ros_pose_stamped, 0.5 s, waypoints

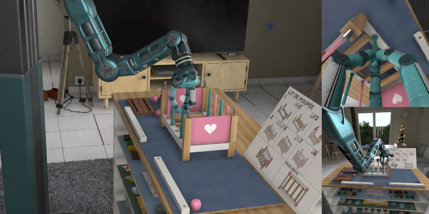R 492 -99 178, -2 1 -100, -61 79 2, 5, tips 0 -11 152, 9 5 152, -10 6 152. Base. Camera 466 -1671 795, -3 93 -36, 100 5 4
pose: {position: {x: 0.4922, y: -0.0992, z: 0.1778}, orientation: {x: 0.324, y: -0.946, z: -0.006, w: 0.009}}
gripper: {position: 0.0049}
thumb: {thumb_x: 0.0000, thumb_y: -0.0108, thumb_z: 0.1515}
index: {index_x: 0.0089, index_y: 0.0052, index_z: 0.1516}
middle: {middle_x: -0.0097, middle_y: 0.0056, middle_z: 0.1518}
base: {forward: 0.0000, left: 0.0000, turn_left: 0.000}

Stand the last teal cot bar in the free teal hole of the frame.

pose: {position: {x: 0.4922, y: -0.0991, z: 0.1649}, orientation: {x: 0.324, y: -0.946, z: -0.007, w: 0.009}}
gripper: {position: 0.0040}
thumb: {thumb_x: 0.0000, thumb_y: -0.0117, thumb_z: 0.1515}
base: {forward: -0.0001, left: 0.0000, turn_left: 0.000}
